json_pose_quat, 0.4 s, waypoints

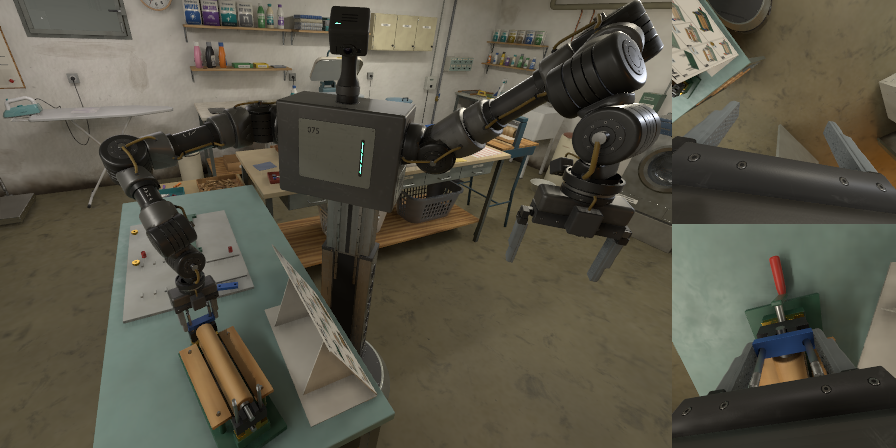R 469 -250 955, 0 1 -100, -85 53 0, 71. L 427 486 1357, 0 0 -100, 0 100 0, 110. Base. Camera 946 292 1668, -81 -28 -52, -35 94 5
{"right": {"position": [0.469, -0.250, 0.955], "rotation": [0.004, -0.487, 0.873, 0.004], "gripper": 0.071}, "left": {"position": [0.427, 0.486, 1.357], "rotation": [0.000, 0.000, -1.000, 0.000], "gripper": 0.110}, "base": [0.000, 0.000, 0.000]}

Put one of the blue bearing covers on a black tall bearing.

{"right": {"position": [0.468, -0.251, 0.955], "gripper": 0.083}, "left": {"position": [0.427, 0.485, 1.357]}}
